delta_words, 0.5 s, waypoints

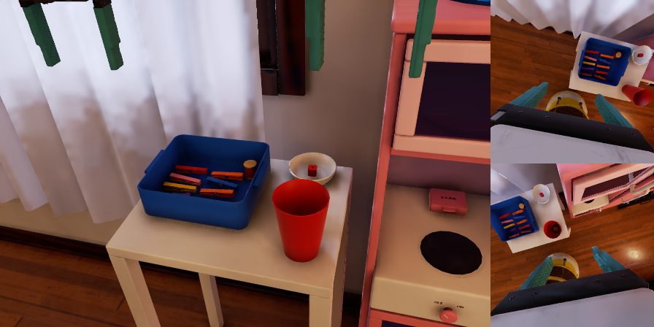R 112 195 439, 0 100 0, 94 0 -35, 92. L -283 254 662, 0 100 0, 95 0 -30, 110. Camera 581, -5 59 81, 100 8 0

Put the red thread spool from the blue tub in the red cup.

R left 78 down 113 away 150 tipaway 3 cw 23 tipright 3 close 56 L left 1 tipaway 0
